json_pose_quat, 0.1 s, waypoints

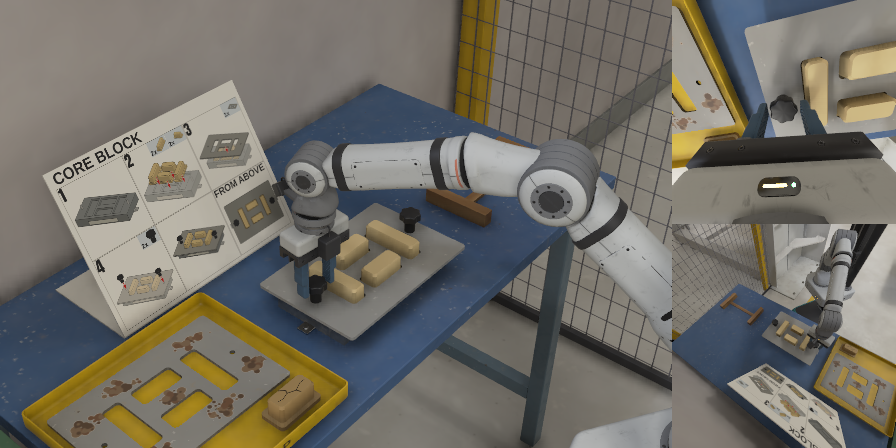R 481 514 87, 0 0 -100, 44 -90 0, 46. Base. Camera -713 848 1124, 77 -24 -59, -30 -95 -1
{"arm": {"position": [0.481, 0.514, 0.087], "rotation": [0.001, 0.974, 0.225, -0.001], "gripper": 0.046}, "base": [0.000, 0.000, 0.000]}

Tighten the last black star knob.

{"arm": {"position": [0.481, 0.515, 0.087], "rotation": [0.001, 0.975, 0.223, -0.001], "gripper": 0.047}}
